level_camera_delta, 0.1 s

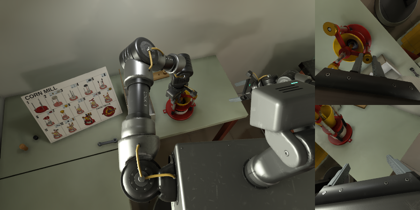R 457 992 658, -56 79 27, 44 0 90, 108. L 116 955 580, 0 100 0, -71 0 -70, 27. Base. Camera 1128, 2 87 50, 100 -2 0

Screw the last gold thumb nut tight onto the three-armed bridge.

R500500500 L500500500500500500515 B500500500
